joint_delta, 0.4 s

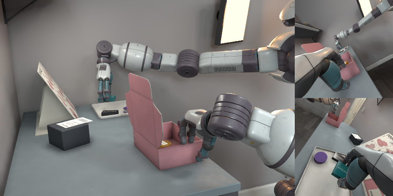R joints 118 34 -42 30 85 -99 -78, 938 -460 937, 0 0 -100, 29 96 0, 50, tips 22 22 153, 30 92 154, 5 92 155. L joints 79 53 -22 90 117 -81 -57, 743 305 930, 8 -45 -89, -15 88 -45, 50, tips 22 -23 153, 30 -93 155, 5 -93 154. Torso joints 290. Base. Camera 1026 1145 1283, -18 -96 -22, -98 19 -5

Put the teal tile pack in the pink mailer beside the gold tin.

R455551491662542541640485t501512498i500492499m500495499 L502500491501488496499485t499500500i501510498m500499500 T499 B500500500
